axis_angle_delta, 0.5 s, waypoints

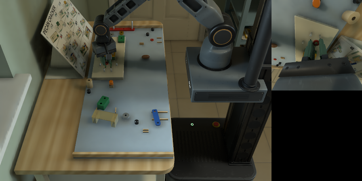R 562 3 99, 0 1 -100, 88 47 0, 17. Base. Camera 375 1151 1025, 3 -71 -70, -100 -2 -2

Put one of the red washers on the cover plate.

position: -2.1 -9.8 0.4; rotation: 0.00 0.02 -1.00 15.9; gripper: 0.0
base: 0.0 0.0 0.0
